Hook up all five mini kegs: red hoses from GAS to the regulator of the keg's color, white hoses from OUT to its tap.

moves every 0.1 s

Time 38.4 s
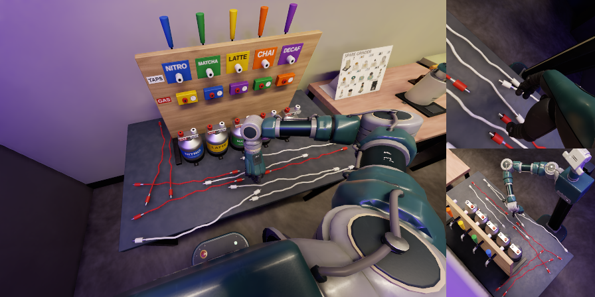C556 R529649321488597523536526410051t515513624i524578626m506581625r490540566l479539559e595570307 E484556

R441508480523493497500t500499500m500499500e459516528
R439509477518494498500t500508499i499495499m500496499r500501499l500500499
R439510476512496498500t500501500i500499500m500498500r500501500l500501500
R441511473505497498500t500505500i500498500m500497500
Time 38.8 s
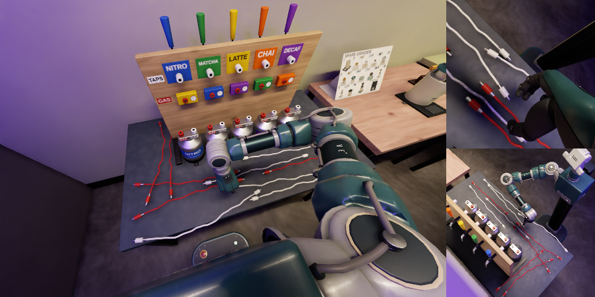C556 R502653312489589544545544422044t515517624i523575625m506577625r490540566l479539559e573579319 E484556

R443511472498497500500t500499500i500502500m500500501l500500501
R443510472491498501500
R443509473485499501500i500502500m500501500
R442505478479500501500
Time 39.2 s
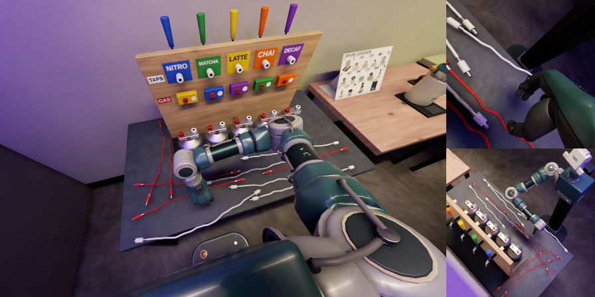C556 R478658300488595529546531417046t515517624i523577625m506577626r490541566l478539560e548590322 E484556

R442501484476501502500
R446499489476502502500
R453499492479502502500
R460500493486501502500
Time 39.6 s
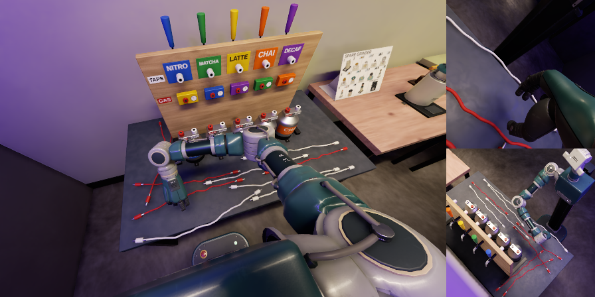C556 R455658295486599496544502410046t515516624i524577625m506578625r490541566l478539560e528596319 E484556

R467502493492500502500e469503492
R475502494496500501500
R483502496
R492501497
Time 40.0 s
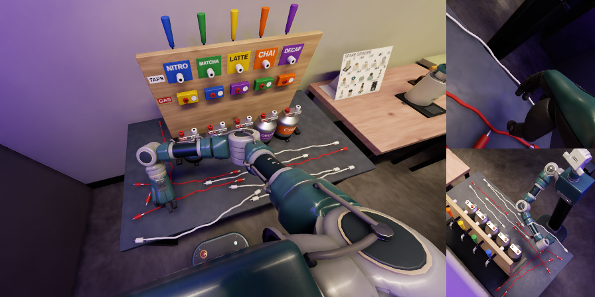C556 R446659293485598490544498410046t515516624i524577625m506578625r490541566l478539560e517597316 E484556

R498500498
R500500499
R500500499500500500500
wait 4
R501500499
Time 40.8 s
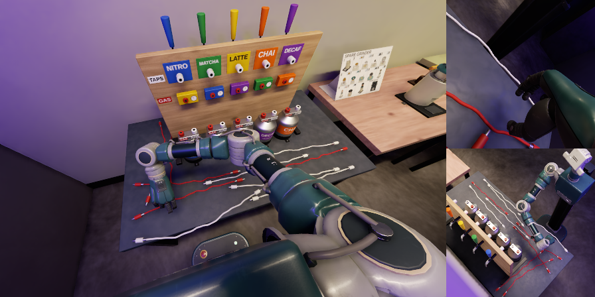C556 R445659293485598490544498410046t515516624i524577625m506578625r490541566l478539560e517597315 E484556

hold
hold
hold
B500503500
B500513500
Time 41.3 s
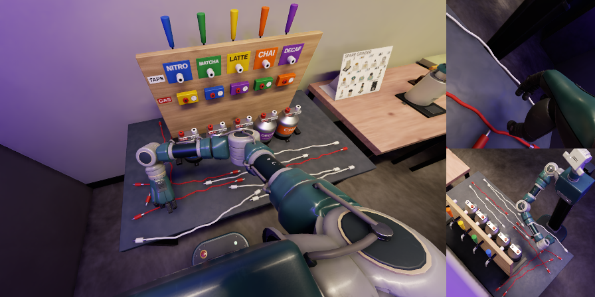C556 R446659293485598490544498410046t515516624i524577625m506578625r490541566l478539560e517597315 E484556

B500528500
B500542500
B499551501
B499554501
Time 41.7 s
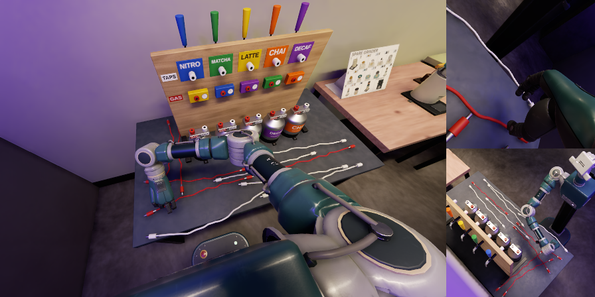C556 R445659292485598490544498410046t515516624i524577625m506578625r490541566l478539560e516597315 E484556

R501500500 B500553500
B500547499
B500537500
B500524500
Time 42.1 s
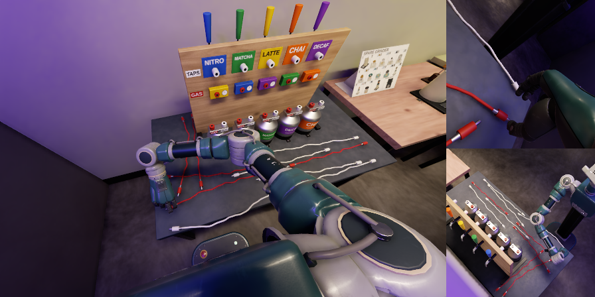C556 R446659293485598490544498410046t515516624i524577625m506578625r490541566l478539560e518597316 E484556

B500510500
hold
hold
hold
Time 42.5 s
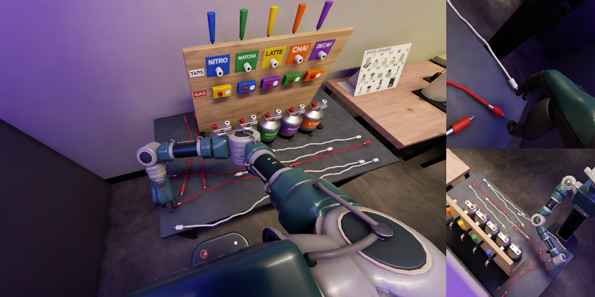C556 R446659293485598490544498410046t515516624i524577625m506578625r490541566l478539560e517597316 E484556

hold
hold
hold
hold
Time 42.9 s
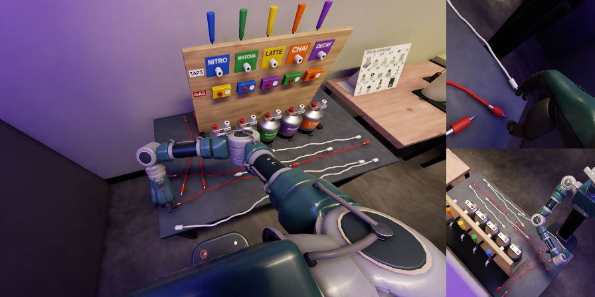C556 R446659293485598490544498410046t515516624i524577625m506578625r490541566l478539560e517597316 E484556

hold
R500506499
R500513499
R500517499
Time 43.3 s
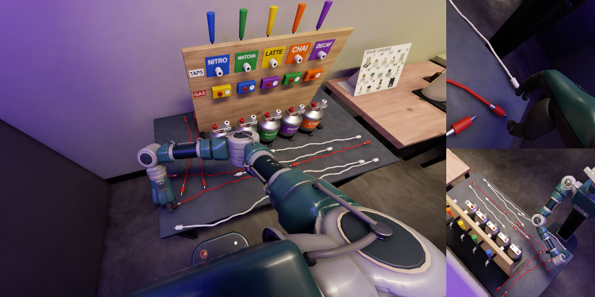C556 R446662293485598490544498410046t515516624i524577625m506578625r490541566l478539560e517599315 E484556

R499517499
R500515499
R500512499
R500507499
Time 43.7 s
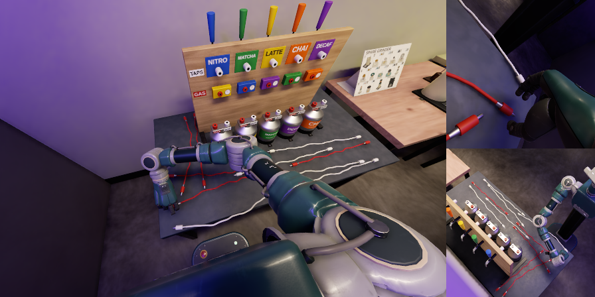C556 R446668293485598490544498410046t515516624i524577625m506578625r490541566l478539560e516601313 E484556

R500502499
hold
hold
R501506499t500505500i500494500m500494500
R502512498t500511500i500489500m500489500
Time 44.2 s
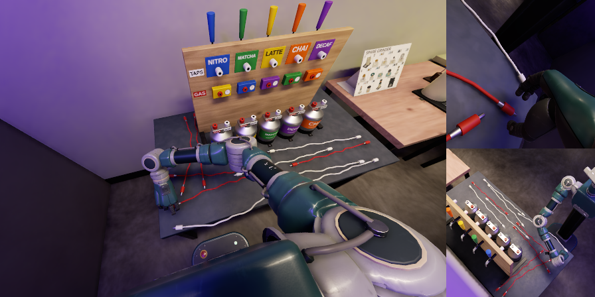C556 R446670293485598490544498410044t515517624i524576625m506577625r490541566l478539560e516602312 E484556

R502514497500499500500t500505500i500498500m500498500
R501513498t501518496i499492498m500492497r500500498l501500498
R500511499t500501500i500496500m500496500r500499500l501500500
R500508499t500501501i500496500m500496500
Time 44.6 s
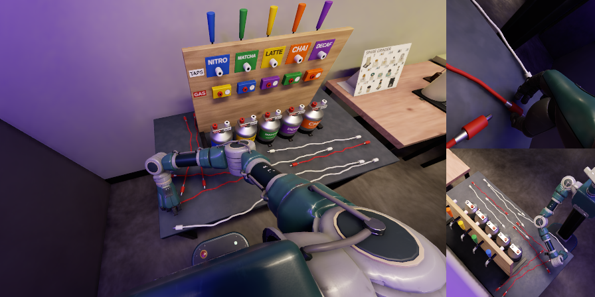C556 R446676292485598490544498410020t516531622i523567624m506567624r490540565l479539559e515604310 E484556

R500506499t499495502i500502501m500501501r500500501l500500501
R500504499t501515496i499493498m500493497r500501498l500500499
R500502499t500501500i500499500m500499500r500501500l499500500
Rt500507498i500496499m500497499r500500499l500500499
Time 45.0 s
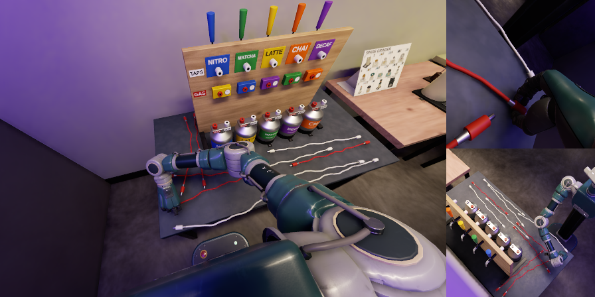C556 R446677292485598490544498410015t516533623i523564624m506564624r490540565l479539559e514605309 E484556

Rt500506499i500497500m500497500r500500497l501500497
Rt501506498m500498499
Rt501505499m500497499r500500497
Rt501507498i500495499m500496499r500500497l501500498
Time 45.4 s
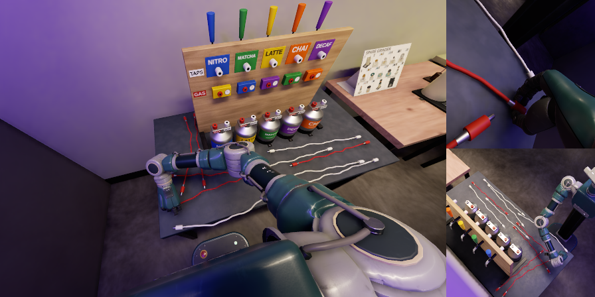C556 R446677292485598490544497410014t516534623i523563625m506563624r490540562l479539556e514605310 E484556

Rt502519493i499489496m500490496l500500498
Rt504532485i498482493m499484493r500500497l500501498
Rt504533483i497481493m499484492r500501497l500501498
Rt504534483i497481493m499483493l500501498
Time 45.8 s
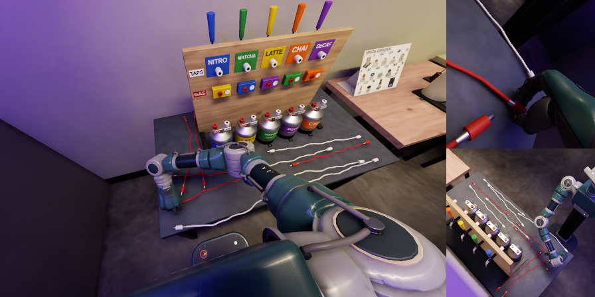C556 R446677292485598490544497410011t516536623i523562624m506562624r490540559l479540554e514605309 E484556

Rr500501498l500501498
Ri498480492m499483492
Rr500501498l500501499
hold
hold
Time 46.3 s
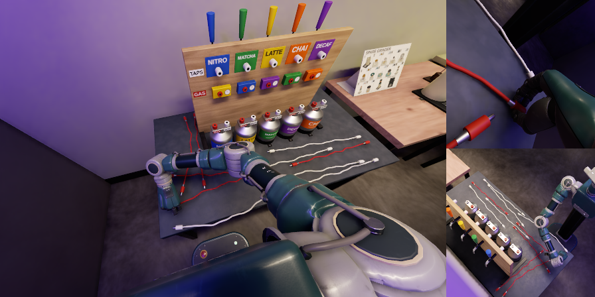C556 R446677292485598490544498410011t515536623i524562625m505561624r490542556l478541551e514605310 E484556

R500496500r499501499
R500490500
R499483500e502491508
R499478502501501500500
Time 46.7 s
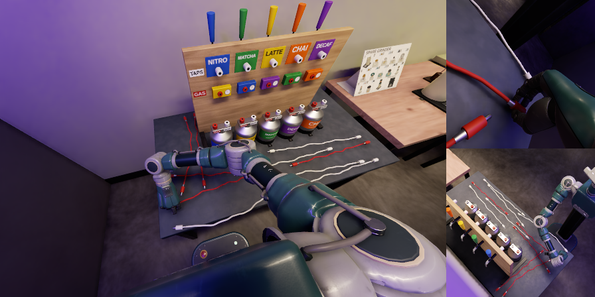C556 R446673293485598490544498410011t515535623i524562625m505561624r490543556l478542551e515603311 E484556

R499472504501502501500
R498467506501504503500
R497462510502507506500
R497459513504511508500
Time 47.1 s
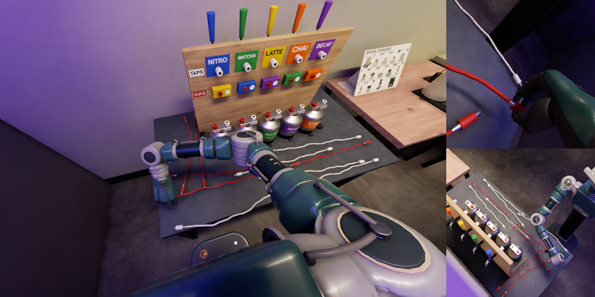C556 R445659296480598494538502408011t515535623i524562625m505561624r490543556l478542551e521598316 E484556

R496457515505514510500e528484514
R496458516506517512500e531485513
R495460516506519513500e532488510
R495461516506520513500
